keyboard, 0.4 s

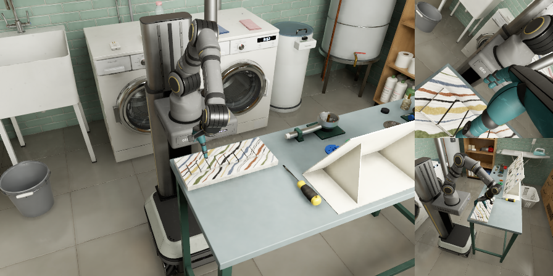R -27 720 889, 1 100 0, -38 0 93, 81, tips 13 -10 103, 18 89 104, 4 89 105. Base. Camera 823, 0 61 79, 100 1 0

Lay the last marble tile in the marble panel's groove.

> d39 r54 w25 x1
